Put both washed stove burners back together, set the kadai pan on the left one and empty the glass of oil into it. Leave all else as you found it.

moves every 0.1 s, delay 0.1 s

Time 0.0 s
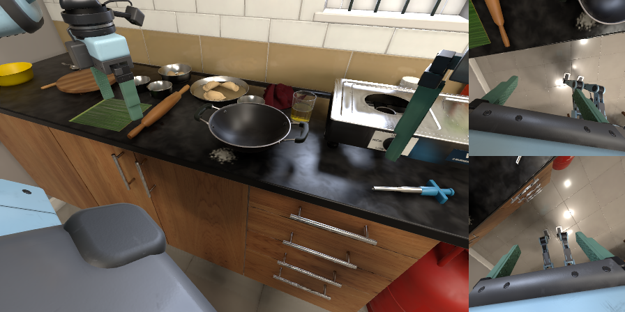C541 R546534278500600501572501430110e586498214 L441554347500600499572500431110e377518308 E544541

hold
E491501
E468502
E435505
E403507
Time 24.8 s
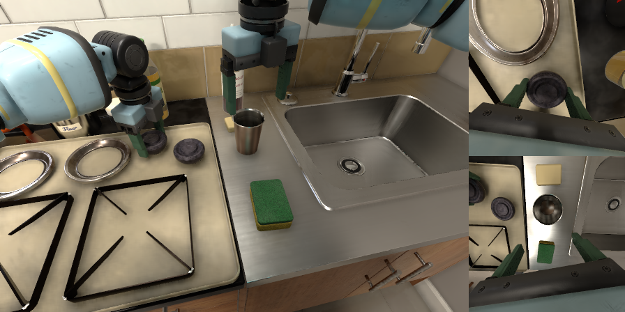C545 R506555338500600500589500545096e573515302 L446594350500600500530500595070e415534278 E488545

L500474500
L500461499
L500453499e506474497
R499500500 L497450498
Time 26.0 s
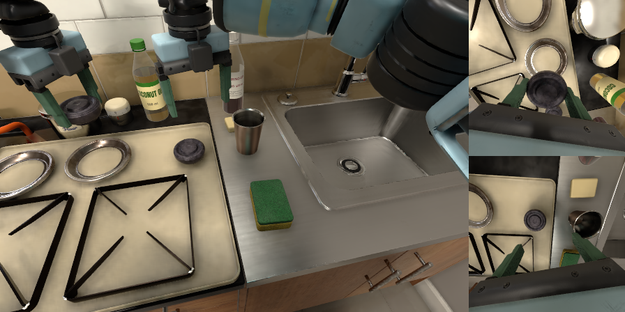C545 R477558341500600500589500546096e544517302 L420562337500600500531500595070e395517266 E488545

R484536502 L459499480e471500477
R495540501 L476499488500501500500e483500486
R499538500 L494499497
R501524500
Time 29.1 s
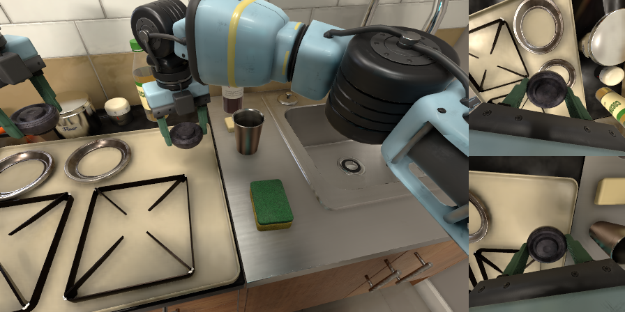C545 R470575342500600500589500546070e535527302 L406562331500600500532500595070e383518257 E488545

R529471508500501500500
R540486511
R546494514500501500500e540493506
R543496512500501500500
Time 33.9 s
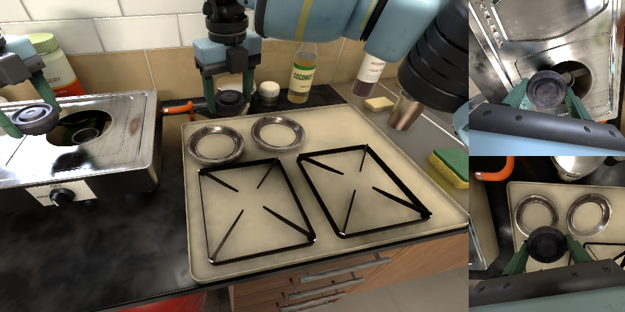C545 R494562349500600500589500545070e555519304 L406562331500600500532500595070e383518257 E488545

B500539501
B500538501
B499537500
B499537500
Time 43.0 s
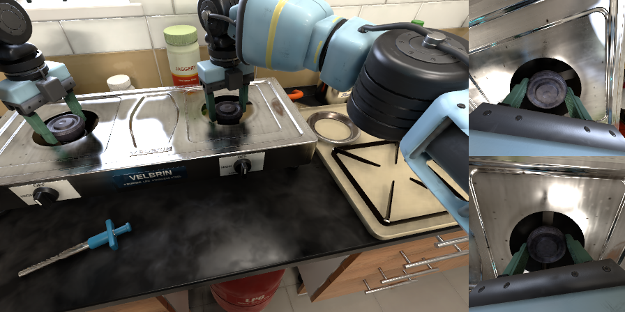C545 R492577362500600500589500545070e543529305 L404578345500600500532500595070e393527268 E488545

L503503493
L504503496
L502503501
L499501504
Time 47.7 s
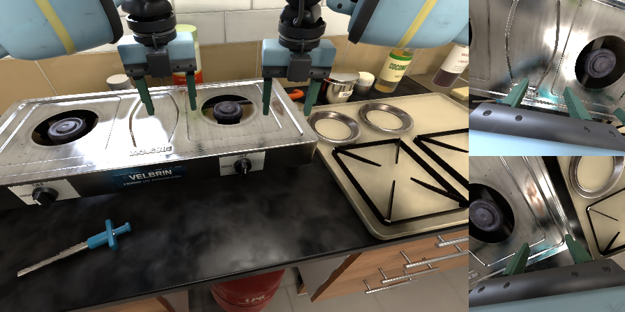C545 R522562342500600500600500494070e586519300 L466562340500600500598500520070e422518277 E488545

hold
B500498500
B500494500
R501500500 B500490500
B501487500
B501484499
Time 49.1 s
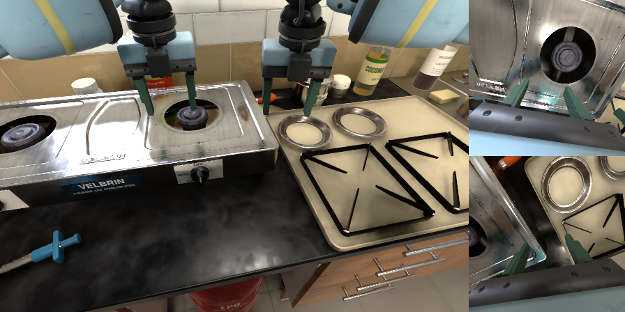C545 R522562341500600500600500494070e586519300 L466562340500600500598500520070e423518277 E488545

B502465499
B502463499
B502462499
B501462499
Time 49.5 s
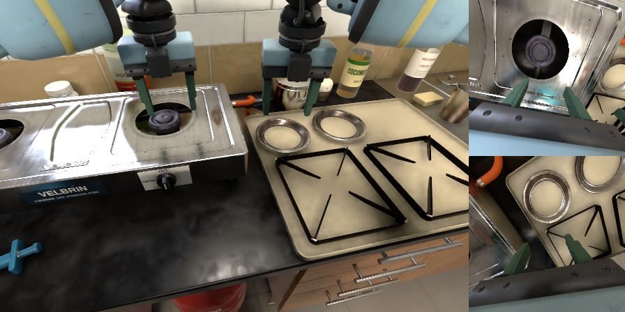C545 R522562341500600500600500494070e586519300 L466562340500600500598500520070e423518277 E488545

B501462499
B502462500
B502462500
B502462499
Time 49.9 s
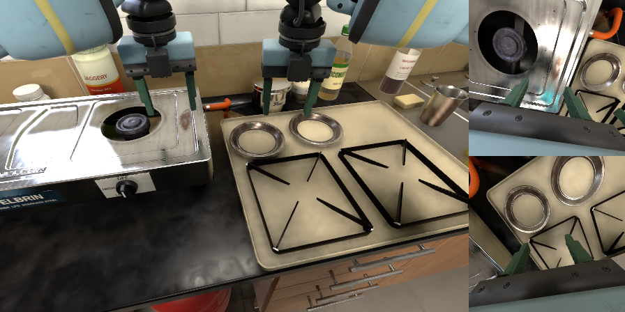C545 R522562342500600500600500494070e586519300 L466562340500600500598500520070e422518277 E488545

B501463499
B501463499
B501465499
B502466499
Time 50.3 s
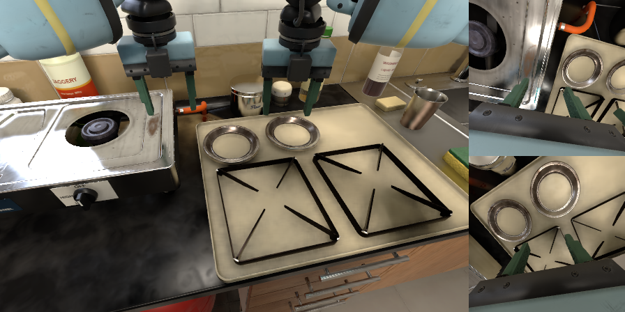C545 R522562341500600500600500494070e586519300 L466562340500600500598500520070e422518277 E488545

B502468500
B501470500
B501472499
B501474499
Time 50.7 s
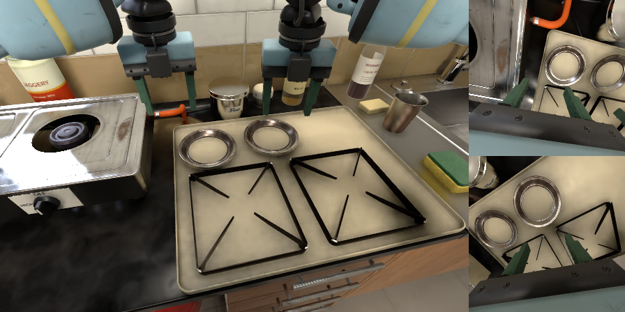C545 R522562341500600500600500494070e586519300 L466562340500600500598500520070e422518277 E488545

B501477500
B501480500
B501483499
B500485499
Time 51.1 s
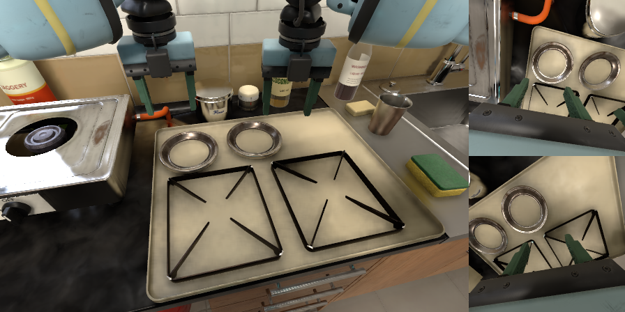C545 R522562341500600500600500494070e586519300 L466562340500600500598500520070e422518277 E488545

B500488500
B500492500
B501495500
hold
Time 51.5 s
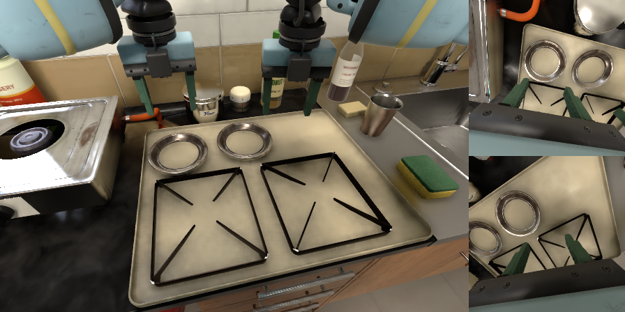C545 R522562341500600500600500494070e585519300 L466562340500600500598500521070e422518277 E488545

hold
hold
hold
hold
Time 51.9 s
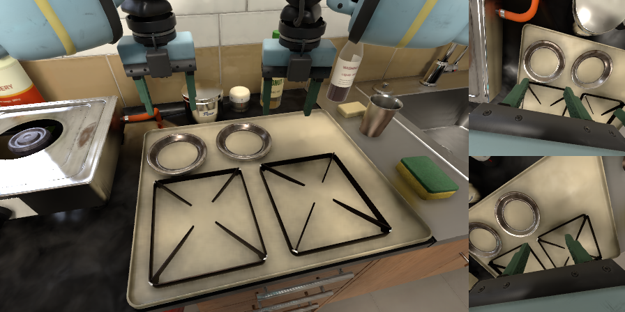C545 R522562341500600500600500494070e586519300 L466562340500600500598500520070e422518277 E488545

hold
L496518503
L493536506
L491544508
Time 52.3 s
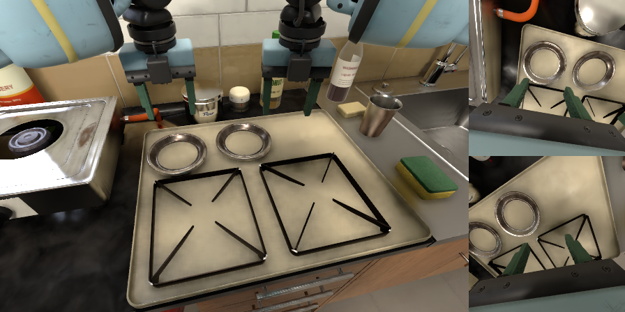C545 R522562342500600500600500494070e586519300 L465567341500600500598500520070e422519278 E488545

L492539507
L495523504
L499507501
hold
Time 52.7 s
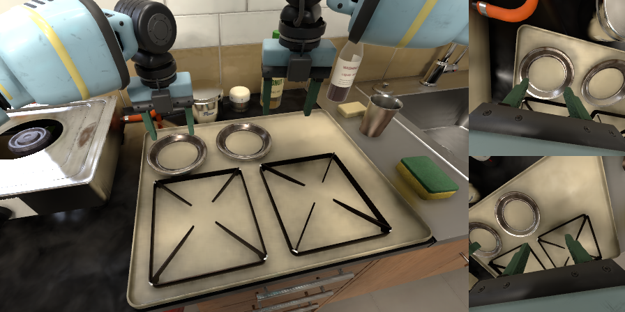C545 R522562341500600500600500494070e586519300 L462581343500600500598500520070e419528279 E488545

hold
L500511500e500501501
L500522501
L500526501
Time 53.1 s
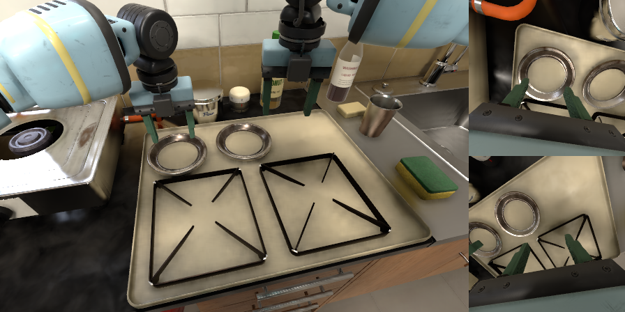C545 R522562342500600500600500494070e586519300 L462584344500600500598500520070e419529279 E488545

L500524500
L500519500
L500513500500500500540
L500506500500498500500
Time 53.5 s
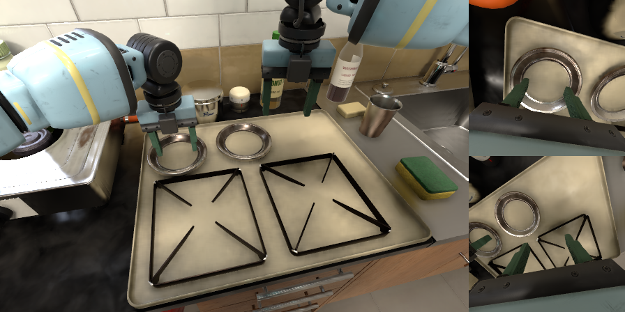C545 R522562342500600500600500494070e586519300 L462594344500600500598500520070e419534279 E488545

L500502500500497500500
hold
hold
hold
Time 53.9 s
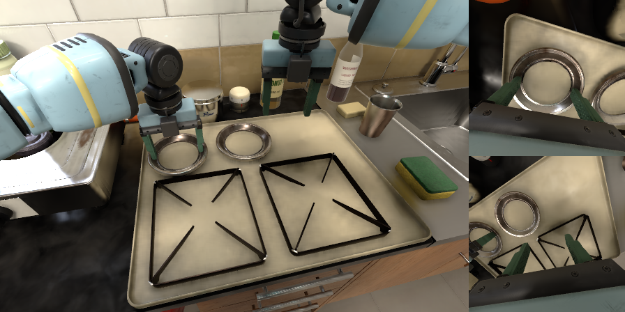C545 R522562342500600500600500494070e586519300 L462595344500600500597500523100e419535279 E488545

hold
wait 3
L500486500
L500472500
L500459500
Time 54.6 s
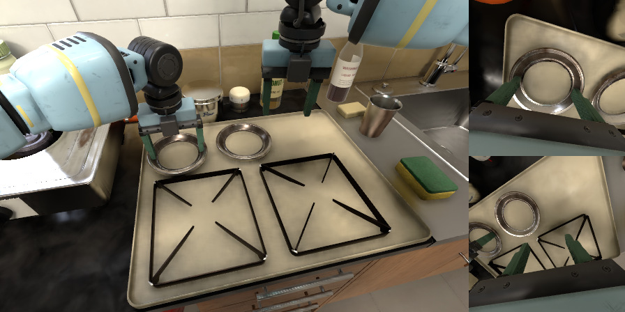C545 R522562342500600500600500494070e586519300 L462593343500600500597500523101e419534279 E488545

Re500501500 L500453499e504474497
R497500502 L496450498e503472496
R492501505 L490454497e499477495
R477503515 L475467494e483484492
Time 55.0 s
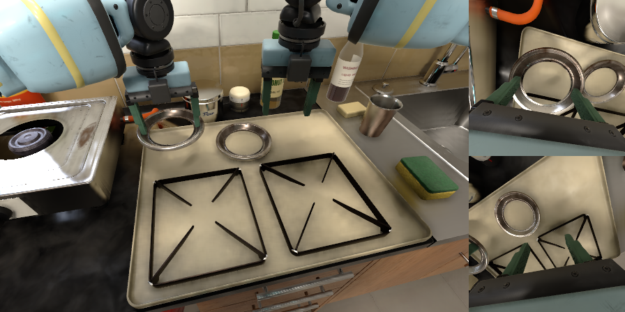C545 R521562342500600500600500494070e585519300 L462573343500600500597500523101e420524278 E488545

R463507525 L460482491e467489487
R458514526 L451492490500501500500
R464521523500499500500 L450497489
R480531514 L452499489
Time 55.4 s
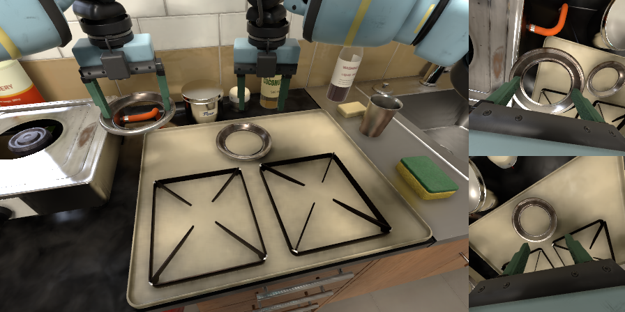C545 R508565351500600500600500494070e569520304 L446563340500600500597500522101e408518273 E488545

R493537505 L452499489
R500525501 L452499489500501500500e468501481
R500508500 L451499488e470500480
L450499488e473501481
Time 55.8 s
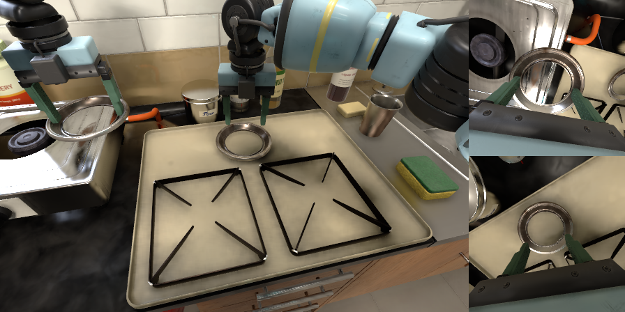C545 R503578354500600500600500495070e562527306 L425562335500600500598500521101e392519265 E488545

L454499490e478502483
L473500494499501500500
hold
hold
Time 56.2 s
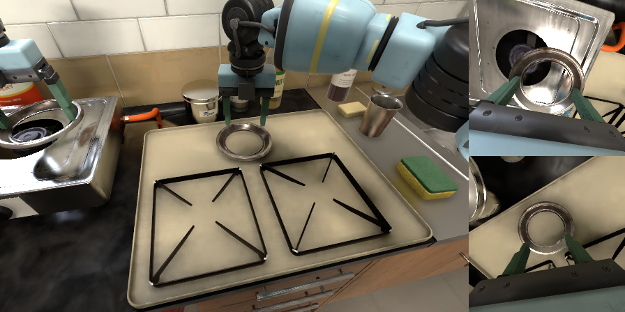C545 R503578354500600500600500495070e563527306 L406562331500600500598500520101e383520259 E488545

L501500500
hold
R500500500
hold
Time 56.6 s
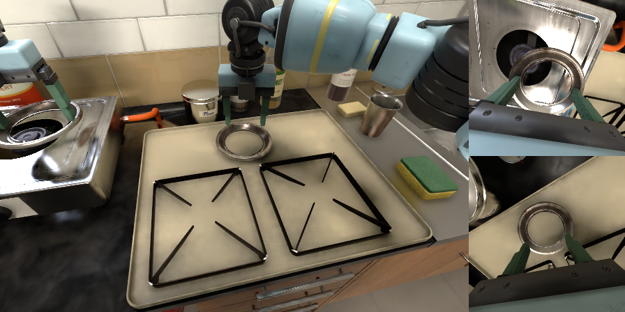C545 R503577354500600500600500495070e562527306 L406562331500600500598500520101e383520259 E488545

hold
R499511501
R499523502
R499527502
R499524501
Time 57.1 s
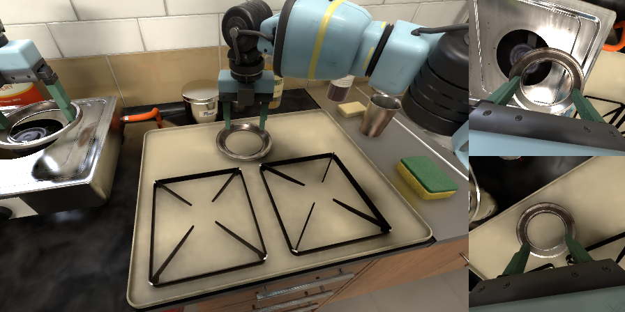C545 R503582355500600500600500495070e562530307 L406562331500600500598500520101e383520259 E488545

R500518499
R500512499500500500540
R500507500500499500500
R500503500500498500500
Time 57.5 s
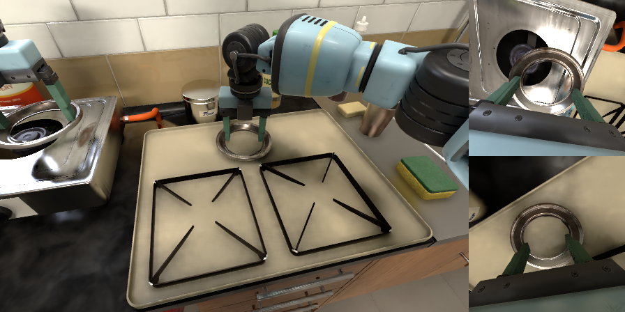C545 R502591355500600500600500495073e562534307 L406562331500600500598500520102e383520259 E488545

R500500500500498500500
hold
hold
hold
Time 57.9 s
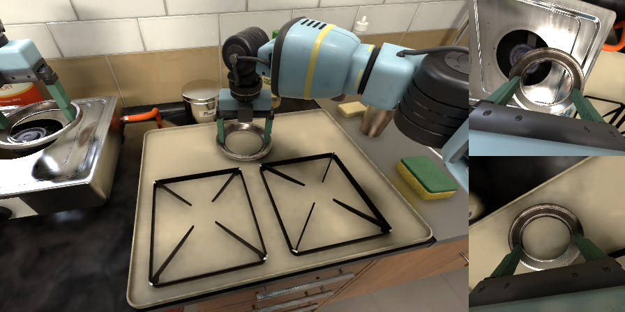C545 R502591355500600500600500497101e562534307 L406562331500600500598500520102e383520259 E488545

hold
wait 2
R500488500
R500475500
R500463500
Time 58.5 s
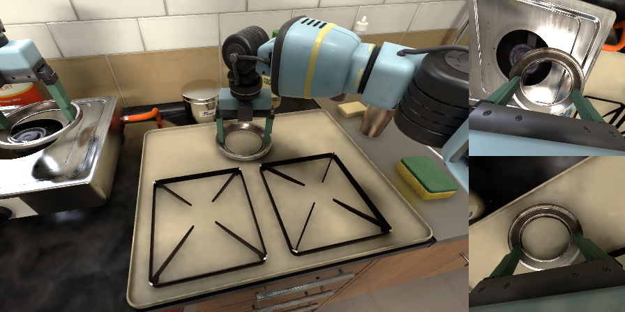C545 R502590355500600500600500497102e562533307 L406562331500600500598500520102e383520258 E488545

R500457500
R499454500e493474496
R495457498
R482468490500502500500
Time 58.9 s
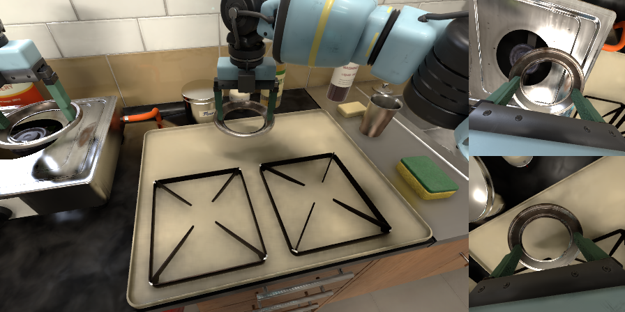C545 R502572355500600500600500497102e561524306 L406562331500600500598500520102e383520259 E488545

R472482483500503500500
R479492487
hold
hold
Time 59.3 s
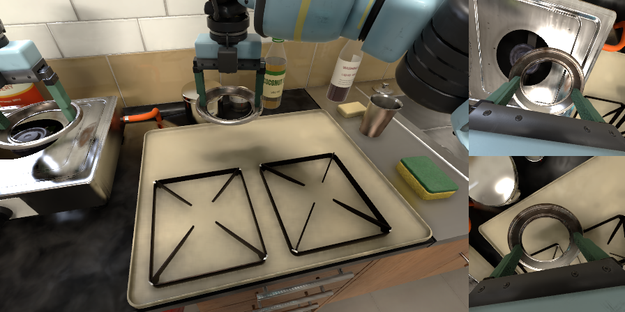C545 R494562350500600500600500494102e555519304 L407562331500600500598500520102e383520259 E488545

hold
hold
B500501500
B500505500
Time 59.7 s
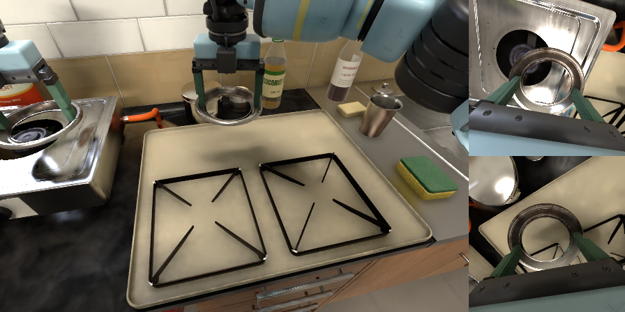C545 R493562350500600500600500494102e554519304 L406562331500600500598500520102e383520259 E488545

B500512500
B500520500
B500526500
B500530500
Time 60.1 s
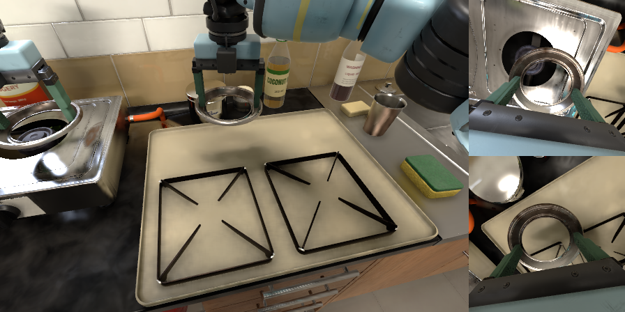C545 R493562350500600500600500495102e554519304 L406562331500600500598500520102e382520258 E488545

B499532500
B499532500
B500530500
B500526500
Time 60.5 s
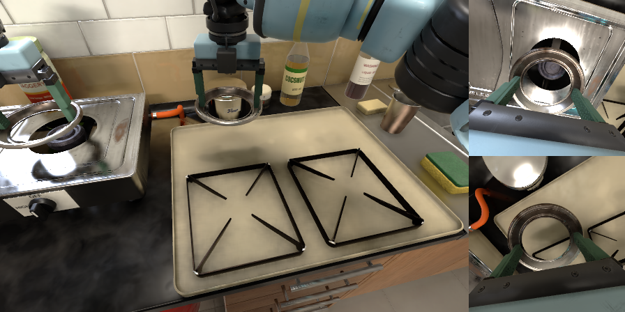C545 R494562350500600500600500495102e554519304 L406562331500600500598500520102e383520259 E488545

B500521500
B500515500
R501499500 B500507500
hold
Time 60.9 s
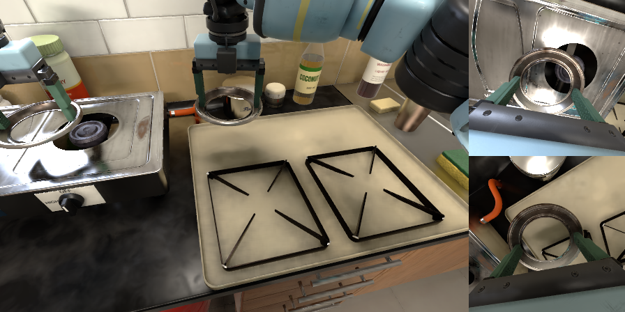C545 R494562350500600500600500494102e555519304 L407562331500600500598500520102e383520259 E488545

B500500500
hold
B500502500
B500503500
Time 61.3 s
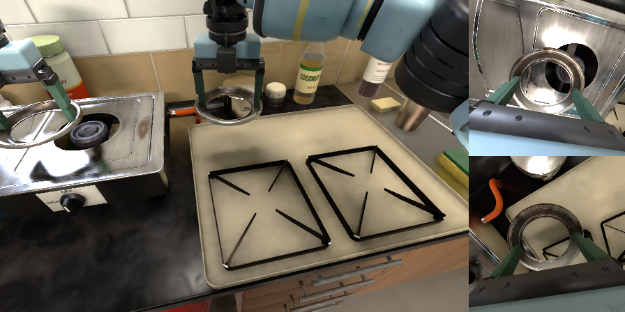C545 R493562350500600500600500494102e554519304 L406562331500600500598500520102e383520259 E488545

B500504500
B500504500
B500505500
B500505500
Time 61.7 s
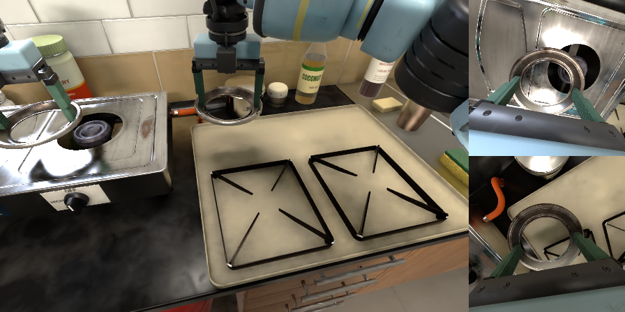C545 R493562350500600500600500495102e554519304 L406562331500600500598500520102e383520259 E488545

B500506500
B500506500
B500506500
B500507500
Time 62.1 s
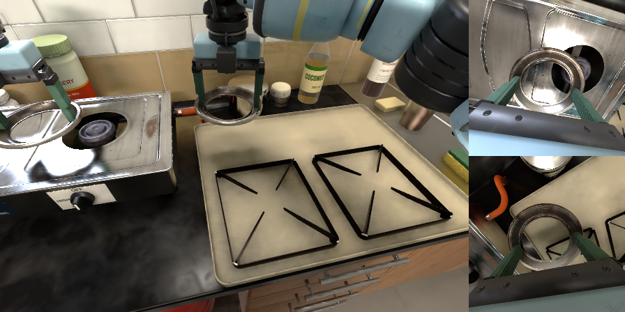C545 R493562350500600500600500495102e554519304 L406562331500600500598500520102e383520259 E488545

B500508500
B500508500
B500508500
B500508500
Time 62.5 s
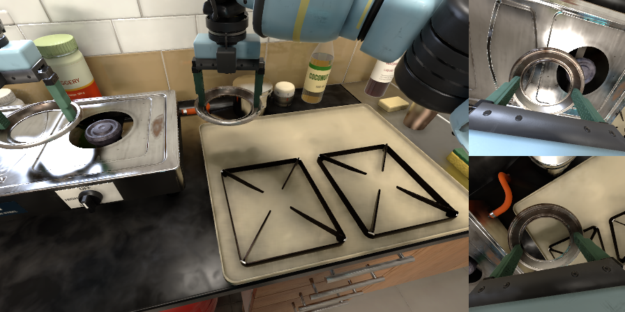C545 R493562350500600500600500495102e554519304 L406562331500600500598500520102e383520259 E488545

B500509500
B500510500
B500510500
B499510500
